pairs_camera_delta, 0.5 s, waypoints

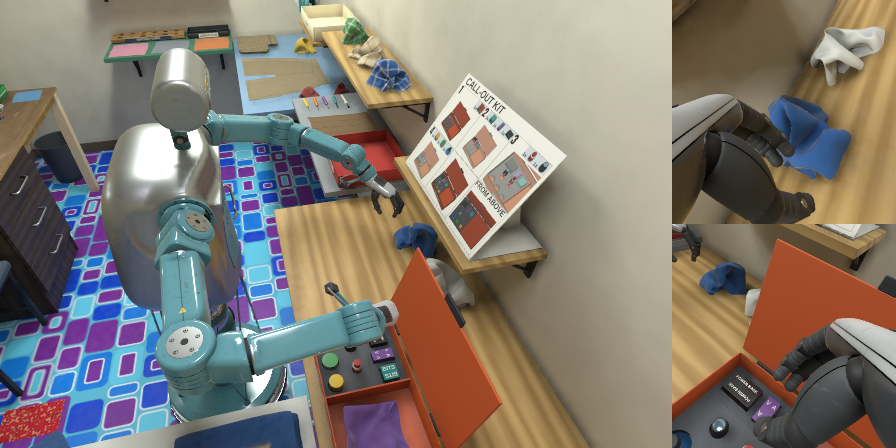R 70 221 936, -28 45 85, 88 -24 41, 39, tips 15 20 124, 21 74 125, 4 74 125. L 175 -40 1431, 18 78 60, -87 -16 47, 40, tips 15 -20 124, 21 -75 125, 4 -75 125. Base. Camera 1012, 0 -75 -66

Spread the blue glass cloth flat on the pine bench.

R: position x=-15 y=-123 z=+119 rotation rx=+30.0 ry=-15.0 rz=+9.5 grip=+1 thumb thumb_x=+0 thumb_y=+0 thumb_z=+0 index index_x=+0 index_y=-1 index_z=+0 middle middle_x=+0 middle_y=-1 middle_z=+0 | L: position x=+29 y=+44 z=+10 rotation rx=-1.5 ry=+1.6 rz=+1.2 grip=+1 thumb thumb_x=+0 thumb_y=+0 thumb_z=+0 index index_x=+0 index_y=+0 index_z=+0 middle middle_x=+0 middle_y=+0 middle_z=+0 | base forward=+0 left=+0 turn_left=+0.0
